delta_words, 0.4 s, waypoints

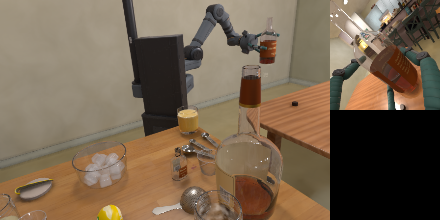R 597 217 1322, 53 11 -84, -85 1 -53, 115. Base. Camera 1364, -4 38 92, 99 10 0

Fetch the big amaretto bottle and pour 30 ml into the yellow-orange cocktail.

R left 1 up 2 tipaway 0 close 9 B486512495
